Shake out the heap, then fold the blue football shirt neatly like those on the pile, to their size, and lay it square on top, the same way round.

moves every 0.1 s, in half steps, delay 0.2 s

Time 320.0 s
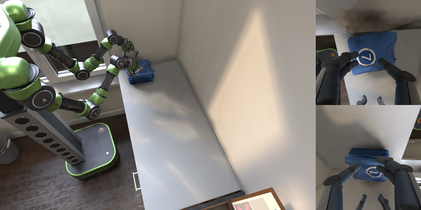C556 R461738475511594532405520474036t500473646i512526647m488526647e394729390 L449733516512598514598486511046t500532646i512469647m488469646e361730475

R525538444511502509500 L525552488493502507500
R525536448509502509500 L523554488493502507500
R517526461 L523554488491502507500
L521552490491502507500
L513536493
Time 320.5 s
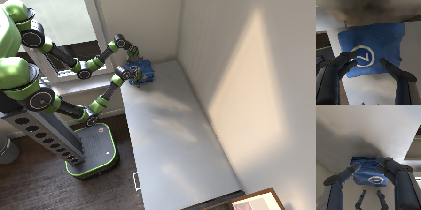C556 R467747463505592540404515477036t500473646i512526647m488526647e392732379 L456745513504600507599495510050t500534646i512467647m488467646e364728475

L506518497498502502500
hold
hold
hold
hold
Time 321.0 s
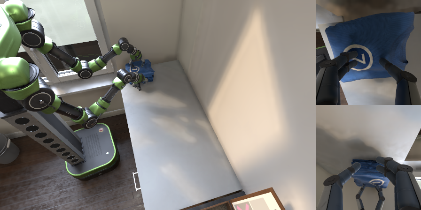C556 R468748462504591540404514478036t500473646i512526647m488526647e392733378 L458751512502600504600498508050t500534646i512467647m488467646e366727476

hold
hold
R498498500 L496498500
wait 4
R498498498 L498502498
L498508498
L498512498
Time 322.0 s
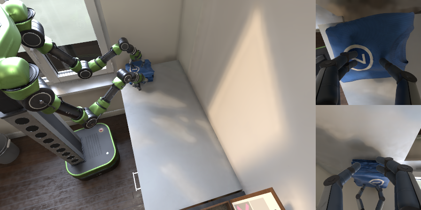C556 R468748462504591540404514478036t500473646i512526647m488526647e392732379 L458751512502600504600498508050t500534646i512467647m488467646e365727476

L498512498
L498512498
L498514498
L498514498
L498514498
